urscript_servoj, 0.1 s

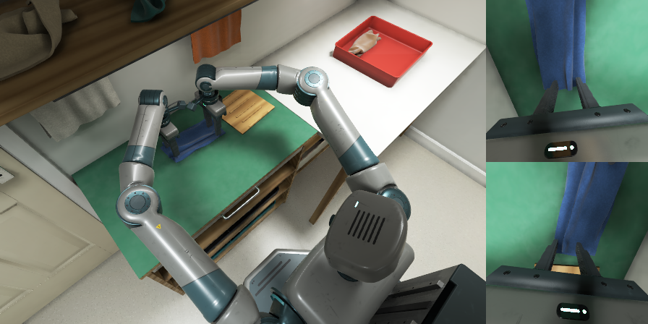R joints 107 19 -103 69 108 -89 -42, 725 -122 33, 0 0 -100, 100 0 0, 46. L joints 103 9 -95 54 102 -94 -45, 754 62 33, 0 0 -100, -100 0 0, 46. Torso joints 457. Base. Camera 131 260 903, 38 -35 -85, -67 -74 0
servoj([1.8722, 0.3336, -1.7960, 1.1971, 1.8767, -1.5581, -0.7368]) # right
rq_move(163) # right
servoj([1.7892, 0.1643, -1.6629, 0.9480, 1.7795, -1.6454, -0.7934]) # left
rq_move(164) # left
set_torso([0.457])
set_base([0.000, 0.000, 0.0000])

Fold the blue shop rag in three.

servoj([1.8578, 0.3358, -1.7986, 1.2036, 1.8642, -1.5441, -0.7327]) # right
servoj([1.7753, 0.1692, -1.6649, 0.9619, 1.7676, -1.6305, -0.7857]) # left
